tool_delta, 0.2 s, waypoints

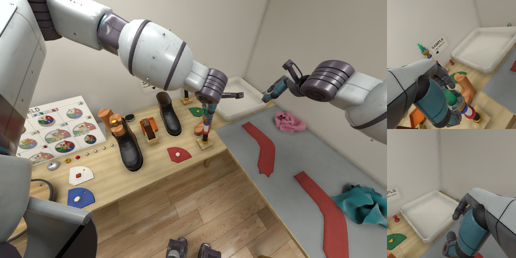R 330 384 502, -37 87 33, 61 -4 79, 18, tips 24 31 133, 25 85 135, 9 55 93. L 70 464 470, 2 100 0, 7 -1 -100, 57, tips 21 -19 153, 34 -97 155, 9 -96 155. Base. Camera 1505, 0 78 62, 100 0 0

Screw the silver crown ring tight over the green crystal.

R499500502500500500501t500500500i500500500m500500499 L500501503501498440499t500500500i500500500m500500500 B500500500
